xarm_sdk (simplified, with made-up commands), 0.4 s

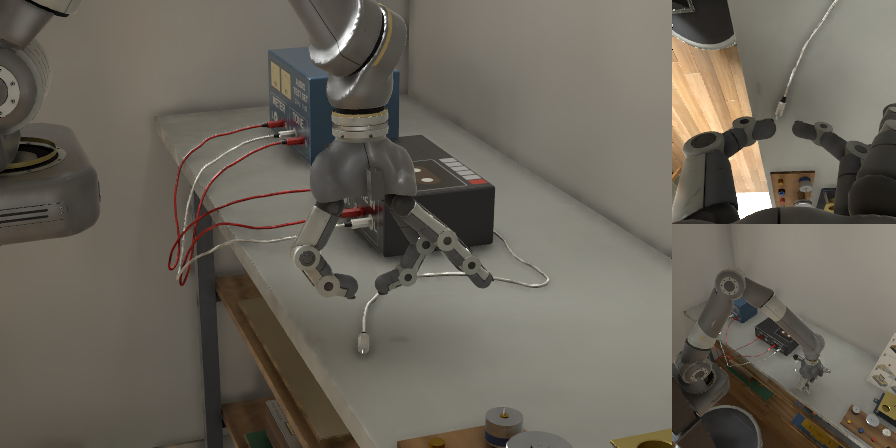R 402 -389 66, 0 -9 -100, 99 -13 2, 19, tips 0 -22 158, 30 125 157, 0 20 160, -30 124 157. Base. Camera -21 -1443 571, 32 88 -35, 94 -35 -1
arm.set_servo_cartesian([402.4, -389.1, 65.5, 179.1, 5.0, 82.7])
arm.set_gripper_position(108)
arm.move_thumb(0.0, -22.2, 158.0)
arm.move_index(30.3, 124.6, 156.9)
arm.move_middle(0.0, 20.5, 160.0)
arm.move_ring(-30.3, 124.4, 156.9)
base.move(0.0, 0.0, 0.0)

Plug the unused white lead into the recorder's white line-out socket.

arm.set_servo_cartesian([402.4, -389.1, 49.6, 179.1, 5.1, 82.8])
arm.set_gripper_position(109)
arm.move_thumb(0.0, -22.2, 158.2)
arm.move_index(30.3, 124.8, 156.7)
arm.move_middle(0.0, 21.0, 160.0)
